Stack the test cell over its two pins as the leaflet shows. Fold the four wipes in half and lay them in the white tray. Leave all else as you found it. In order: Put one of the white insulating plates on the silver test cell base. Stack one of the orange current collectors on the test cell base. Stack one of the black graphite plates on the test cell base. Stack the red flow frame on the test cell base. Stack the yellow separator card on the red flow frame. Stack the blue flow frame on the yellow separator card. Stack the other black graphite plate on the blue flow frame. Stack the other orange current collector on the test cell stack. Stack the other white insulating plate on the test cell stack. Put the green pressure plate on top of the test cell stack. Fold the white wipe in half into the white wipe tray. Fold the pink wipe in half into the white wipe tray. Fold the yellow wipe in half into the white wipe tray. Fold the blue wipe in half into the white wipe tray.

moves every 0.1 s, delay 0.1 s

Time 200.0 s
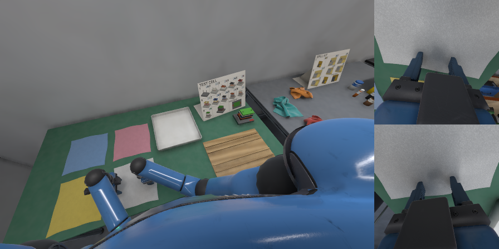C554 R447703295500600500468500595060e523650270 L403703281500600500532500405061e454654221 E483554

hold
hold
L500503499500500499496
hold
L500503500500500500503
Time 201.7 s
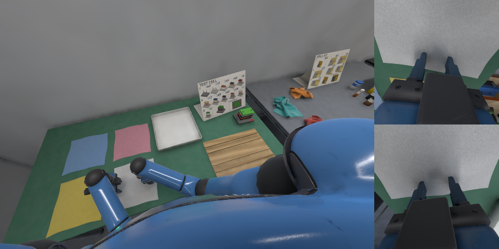C554 R447703295500600500468500595053e522650270 L403703281500600500532500405046e454654221 E483554

hold
hold
L499503500500500500503
hold
R500503500500500500494 L500503500500500500495
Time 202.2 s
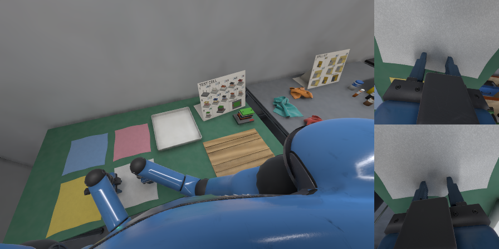C554 R447703295500600500468500595046e522650271 L403703281500600500532500405045e454654221 E483554

hold
L500503500500500499490
hold
R500503500500500500494 L500503500500500500496
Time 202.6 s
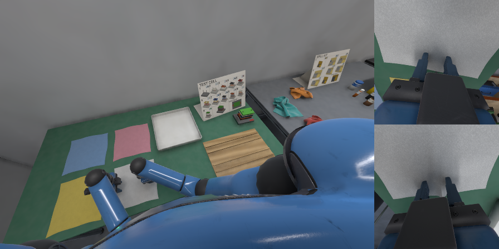C554 R447703295500600500468500595040e522650271 L403703281500600500532500405039e454654221 E483554

hold
hold
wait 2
R499500500 L499500500
hold
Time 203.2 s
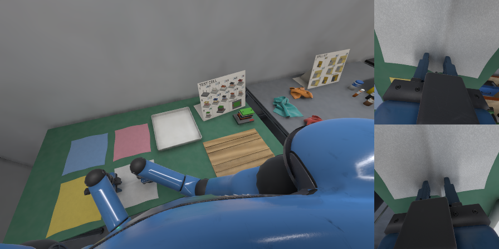C554 R447703295500600500468500595035e522650270 L403703281500600500532500405035e454654221 E483554

hold
R500500500500500500503
hold
hold
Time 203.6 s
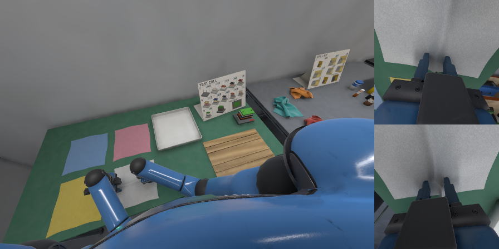C554 R447703294500600500468500595035e523649270 L403703281500600500532500405035e454654220 E483554

R500502501500500500496 L500502501
R500503500 L500503500
R500503500 L500503500
hold
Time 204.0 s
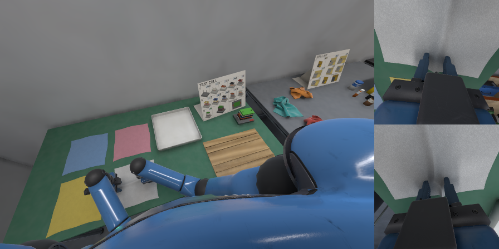C554 R447703295500600500468500595034e522649271 L403703281500600500532500405035e454654221 E483554

R500503501500500500492 L500503500500500500490
L500503500500500500490
L500503500500500500490
hold
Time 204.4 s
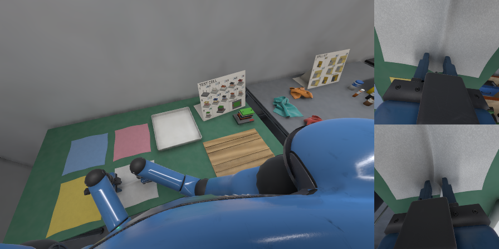C554 R447703295500600500468500595026e522649271 L403703281499600500532500405032e454654221 E483554

L500503501500500500503
hold
R500503500500500500495 L500503500500500499492
hold
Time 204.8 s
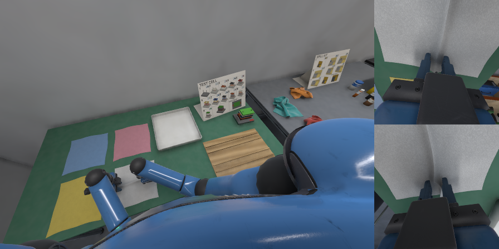C554 R447703295500600500468500595026e522649271 L403703281499600500532500405028e454654221 E483554

L500503500500500500500
hold
hold
hold
R501503501500500500493 L500503501500500500494
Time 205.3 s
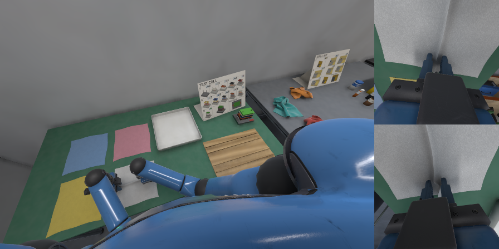C554 R447703295500600500468500595022e522649271 L403703281499600500532500405021e454654221 E483554

hold
hold
R500503501500500500494 L500503500500500499494
hold
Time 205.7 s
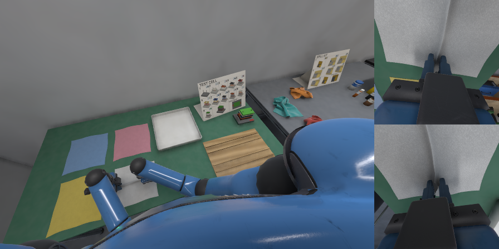C554 R447703295500600500468500595016e522650271 L403703281499600500532500405016e454654221 E483554

L500503500500500500500
hold
hold
R499500500 L499500500
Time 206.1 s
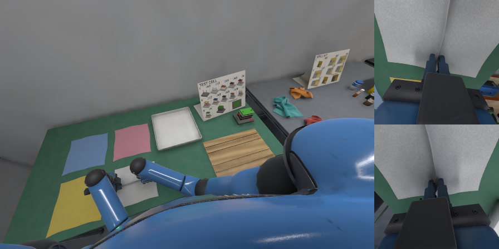C554 R447703295500600500468500595010e522649271 L403703281500600500532500405010e454654221 E483554

R500500500500500500505 L500500500500500500505
L500501501
R500500500
hold
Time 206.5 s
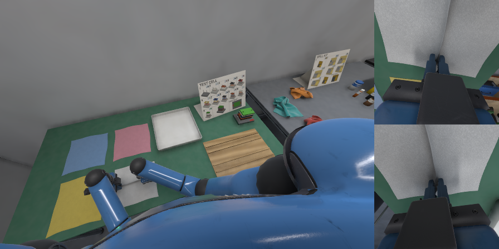C554 R447703294500600500468500595009e523650270 L403703281500600500532500405009e455654220 E483554

R500500501500500500497 L500500500500500500505
L500500500500500500495
R500500500500500500495
R500500500500500500490 L500500500500500500495
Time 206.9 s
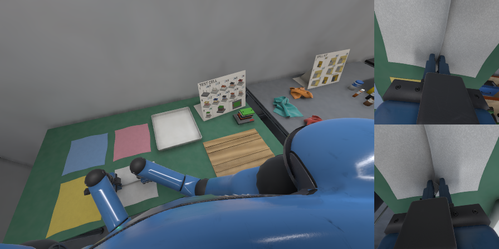C554 R447703295500600500468500595015e523649270 L403703281499600500532500405010e455654220 E483554

L500501500500500500495
hold
hold
hold
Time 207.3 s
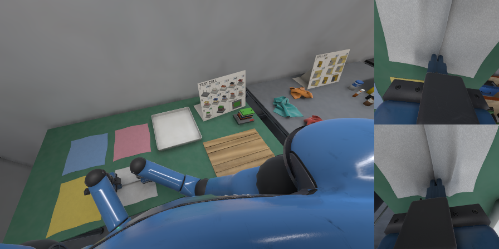C554 R447703295500600500468500595003e523649270 L403703281499600500532500405002e455654220 E483554

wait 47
L500500500
hold
R500498500 L500498500
R500495500 L500495500
R500492500 L500492500
R500490500 L500490500
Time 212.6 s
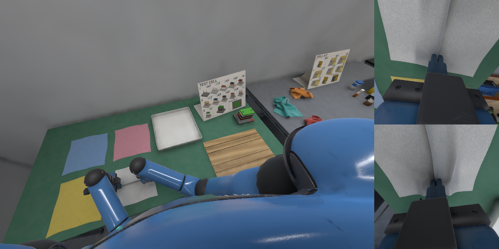C554 R447702295500600500468500595003e523649270 L403702281499600500532500405002e455654220 E483554

R500487500 L500488500
R500486500 L500486500
R500485501501500500500 L500485501501500500500
R501485502502500501500 L501484502503500500500
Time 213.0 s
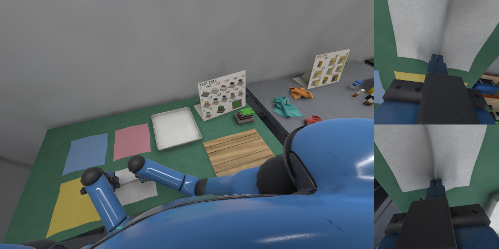C554 R447696295500600500468500595003e522649270 L403696281499600500532500405002e454654221 E483554

R502483504504500501500 L502483504504500501500
R503482505506500501500 L503482505505500502500
R504482506507500502500 L503482507507500502500
R504482508508500502500 L504481507508500502500
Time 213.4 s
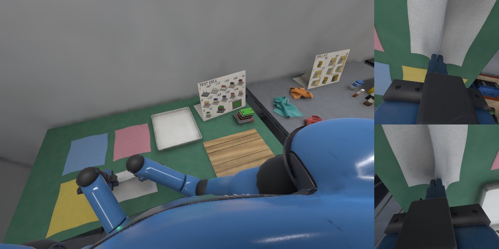C554 R448688296498600507468492595003e523650270 L404689283497600507532508405002e454654220 E483554

R506482509508500502500 L505481508508500502500
R508482510507500502500 L507482510507500502500
R511484512507500502500 L511484513507500502500
R514486515507500502500 L514486515506500502500
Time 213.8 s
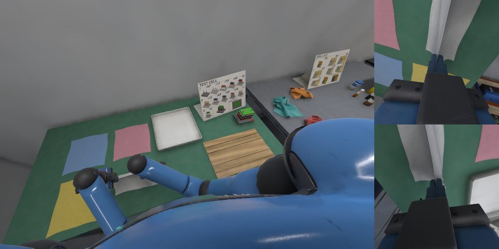C554 R450680301494598518469481593003e525650269 L407681287494598519531520407002e456654218 E483554

R516487516506500502500 L516487516506500502500
R517487517506500502500 L517487517506500502500
R518487517506500501500 L518487517506500502500
R518487518506500501500 L518487517506500502500
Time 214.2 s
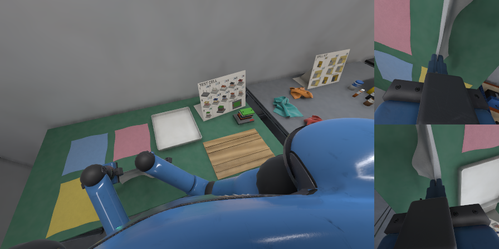C554 R457675308490596527469471591003e531652268 L414675294491596527530529409002e455653216 E483554

R518488518506500501500 L517488517506500501500
R518489518505501502500 L518489518505500501500
R518491518504501501500 L518490518504501501500
R518493518503500501500 L518492518503501501500
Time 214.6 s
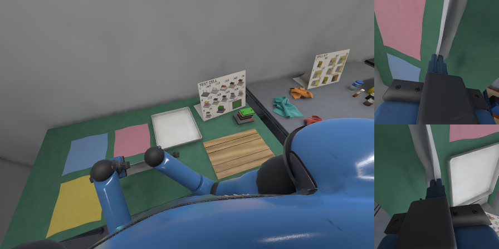C554 R465670316488593534471464588003e536653268 L422670302488593534530536412002e453653216 E483554

R519494518502500500500 L519494519503500500500
R519495519502500500500 L519495519502500500500
R519495519502500500500 L519495519502500500500
R519495519502500500500 L519495519
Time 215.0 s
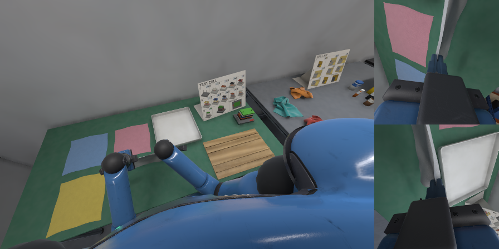C554 R473667324487592537471461587003e540653268 L430667311487592538529540413002e450654220 E483554

R518496518502500500500 L518495518502500500500
R516496516502500501500 L516496516
R512497511 L512497512501500501500
R508497508 L508497508
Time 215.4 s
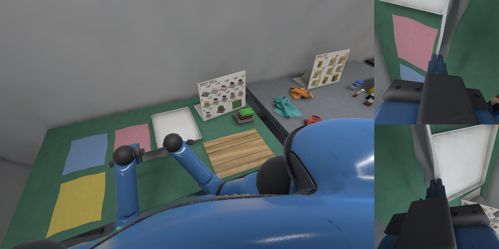C554 R481665332486591539471458586003e542654267 L437665318487591540529542414002e448654227 E483554

R504498504 L504498504
L501500501
R500500500
hold
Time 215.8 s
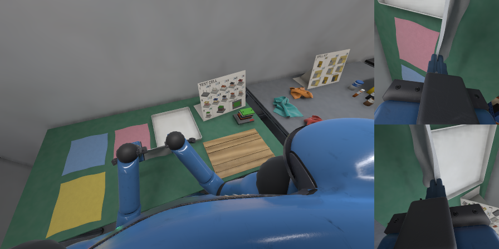C554 R482665333486591539471458586003e543654268 L439665320486591540529542414002e448654229 E483554

hold
hold
hold
hold
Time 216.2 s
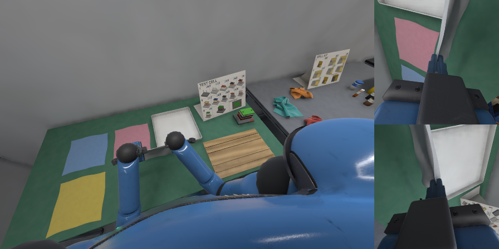C554 R482665333487591539471458586003e543654268 L439665320486591540529542414002e448654229 E483554

hold
hold
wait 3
R501499501501500500500 L501499501
R504499504 L503499504501500500500
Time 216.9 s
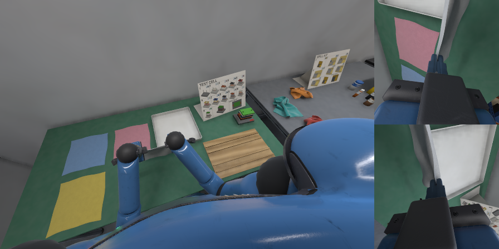C554 R482665333487591540471458586003e543654268 L439665320486591540529542414002e448654229 E483554

R506498507 L506498507
R509497512501500500500 L510497512501500500500
R513496517 L513496516
R515496519501500501500 L515496519501500500500
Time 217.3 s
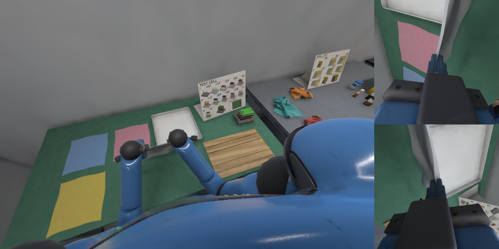C554 R485664338486590541471457586003e543654268 L442664324486590541529543415002e448654232 E483554

R516496520502500501500 L516495521502500501500
R517495521 L516495521
R517494521502500500500 L517495521502500500500
R516495521 L516495521502500500500
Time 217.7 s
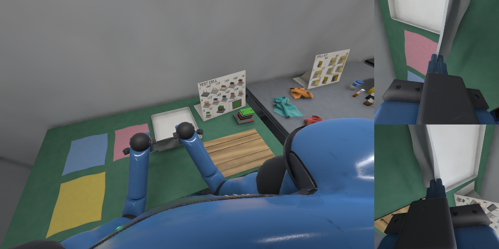C554 R492662347485589542472455585003e543654270 L449662333485589543528545415002e449653241 E483554

R514496522502501500500 L514495522
R512497525502501500500 L512496525502500500500
R509497528502500500500 L509497528
R506498531502500501500 L505498530502501501500
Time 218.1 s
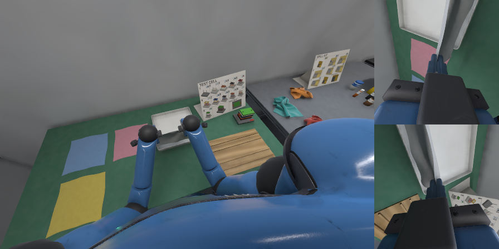C554 R498661358485588545472453584003e542653274 L455660344485588545528547417002e452652250 E483554

R504499533503500501500 L503499532503501501500
R502499533 L502499533503500501500
R502499533502500500500 L502499534
R502499534503500501500 L502499534502500500500
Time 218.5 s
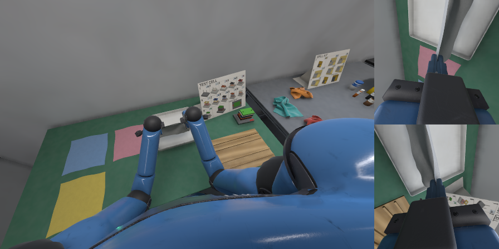C554 R499660372484587547472450582003e540651282 L456660358484586548527550418002e454648260 E483554

R502499533503500501500 L502499533503500501500
R502499533503500501500 L501499533503500501500
R501499532 L501499532503500500500
R499500531502500500500 L499500531502500500500
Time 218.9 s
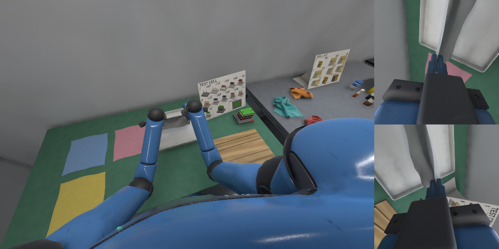C554 R500660387483585550473447580003e538648291 L456660373483585550527553420002e455643270 E483554

R497500530502501500500 L496501529502500501500
R495501528502501501500 L494501528
R493501526 L493501526
R492501525 L492501525501500500500
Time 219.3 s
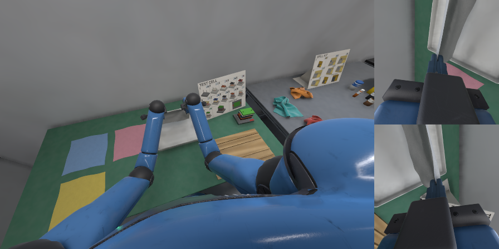C554 R498661400483584552474445579003e535644300 L455661386482584552526555421002e455638280 E483554

R492501525502500500500 L492501525502500500500
R492501525 L492501525
R492501525 L491502525
R492502524501500501500 L491502525501500500500
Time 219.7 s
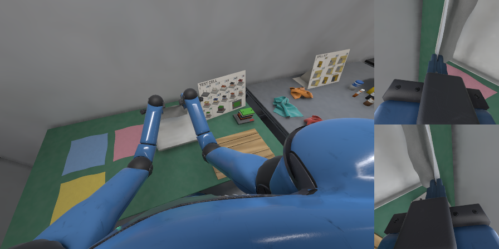C554 R494661411483583553474444579003e532639308 L451661398482583553526556421002e454631288 E483554

R492503523 L492502523
R494504519501500500500 L494504519501500501500
R495505515 L495506515
R497508510501500500500 L497508510501500500500
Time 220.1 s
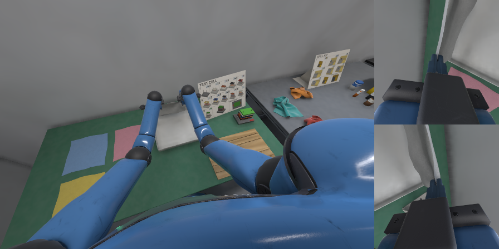C554 R491663421482582554474443578003e530633316 L448664407482582554526557422002e453624295 E483554

R498510505 L498510505
R499512502 L499512502
R500512501 L499512502
R500512501 L500511502
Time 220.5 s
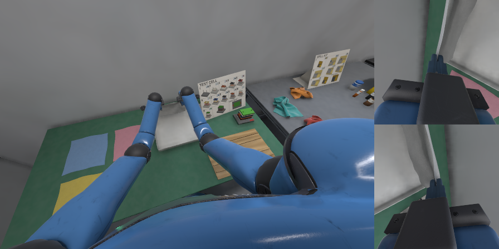C554 R490668423482582554474443578003e529631318 L447668410482582554526557422002e453621298 E483554

R500512501 L500511501
R500508501 L500509500
R500505500 L500505500
R500502500 L500502500
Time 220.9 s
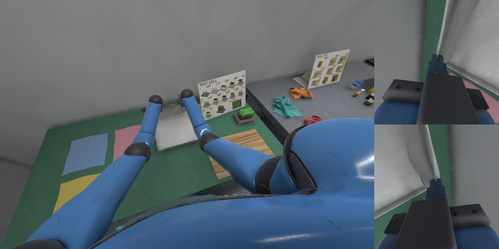C554 R490673424482582554474443578003e529631317 L447673410482582554526557422002e452620298 E483554

hold
hold
L500499500
hold
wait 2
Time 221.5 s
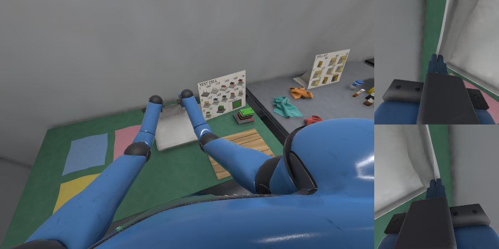C554 R490673424482582554474443578003e529631318 L447673410482582554526557422002e452620299 E483554

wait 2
R500501499 L500500499
R501502496 L501502496
R502504493 L502505493
R503506491 L503507490
R503507489 L503507489
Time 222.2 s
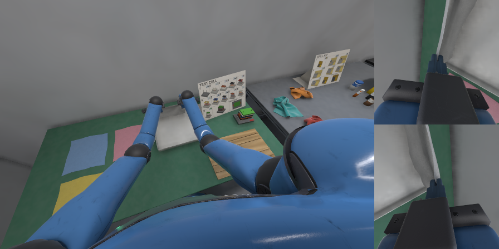C554 R490674422482582554474443578003e530633316 L447674409482582554526557422002e453622297 E483554

R504508488 L504508488
R504508488 L504508488
R504509489 L503509488
R503509489 L503509489
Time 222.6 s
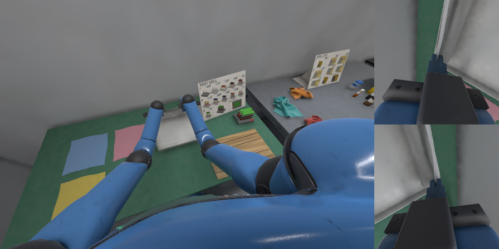C554 R492678418482582554474443578003e531637311 L449678404482582554526557422002e453627292 E483554

R503508489 L504508489
R504509488 L504509488
R504508488 L504508489
R504509489 L503509489
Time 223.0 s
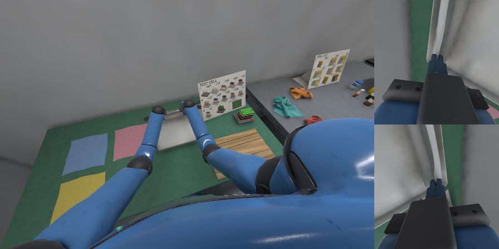C554 R494682413482582554474443578003e533640306 L450682399482582554526557422002e454632287 E483554

R503509490 L503510489
R503511490 L503510490
R503511490 L503510491
R503511490 L503511491
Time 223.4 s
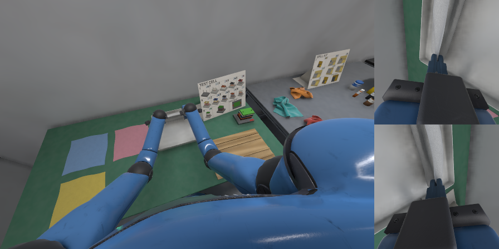C554 R495686408482582554474443578003e535643302 L452686394482582554526557422002e454635283 E483554

R503510491 L503511491
R503511491 L503511490
R503511491 L503510491
R502510491 L503510492
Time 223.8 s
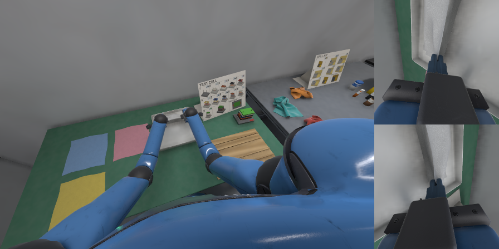C554 R497691404482582554474443578003e536645298 L453691390482582554526557422002e454638279 E483554

R502508493 L502509493
R502508494 L502509493
R502509494 L502509493
R502508494 L501508494
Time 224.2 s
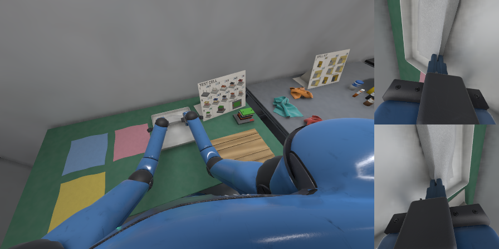C554 R498695401482582554474443578003e538647294 L454695387482582554526557422002e455640276 E483554

R502507495 L501506495
R501505496 L501505496
R501503497 L501503498
hold
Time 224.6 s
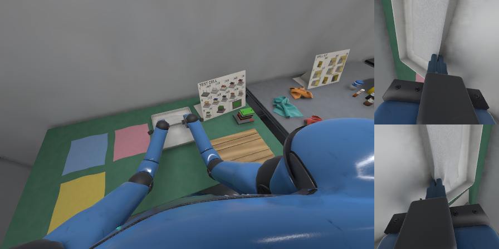C554 R498699399482582554474443578003e538648292 L455698385482582554526557422002e455641274 E483554

hold
R500500500
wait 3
R501499498 L501500498
R501500497 L501500496
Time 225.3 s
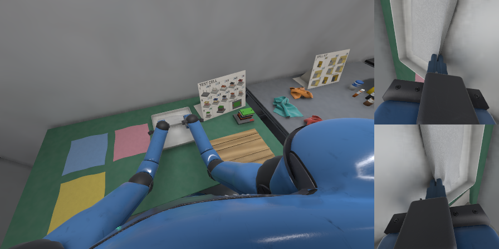C554 R499699398482582554474443578003e538648292 L455699385482582554526557422002e455641274 E483554

R502500495 L502500494
R502500493 L502500493
R502500493 L502500494
R501500495 L501500495
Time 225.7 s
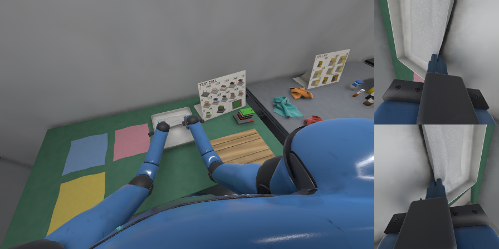C554 R499699396482582554474443578003e539649290 L456699382482582554526557422002e455643272 E483554

hold
hold
hold
hold
R501500500500500500517 L500499500500500500518
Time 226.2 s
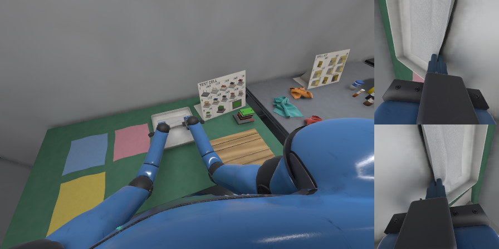C554 R500699395482582554474443578003e540649289 L456699381482582554526557422002e455643271 E483554

hold
hold
L500500500
hold
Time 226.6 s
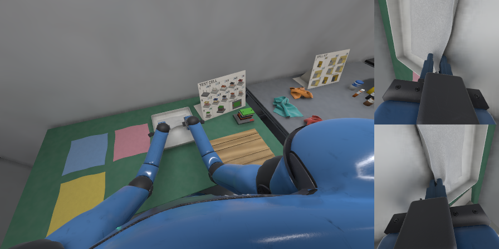C554 R500699395482582554474443578011e540649289 L456699381482582554526557422020e455643271 E483554

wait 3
R500499499 L501499499
R500499498 L501499498
R501498495 L501498495
R502497492 L502497492
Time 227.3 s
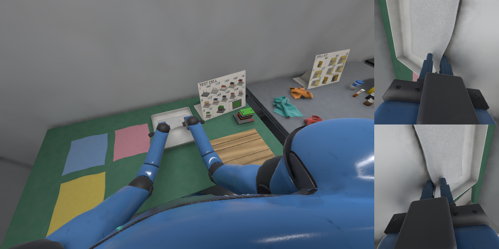C554 R500699395482582554474443578020e540649289 L456699381482582554526557422020e455643271 E483554

R503496490 L503496490
R504495489500500500505 L503495489500500500505
R504493488499500500500 L504493489499500500500
R504490488497500499514 L504491488498500499513
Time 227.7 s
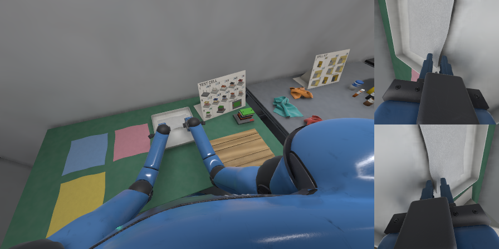C554 R501697391482582554474443578020e541651285 L457697377482582554526557422020e455645267 E483554

R503486489496500499500 L504487489497500499500
R503485489496500499509 L503484489495500499518
R502483488494500498500 L502482488494500498500
R500480488492500497509 L501481488492500497509
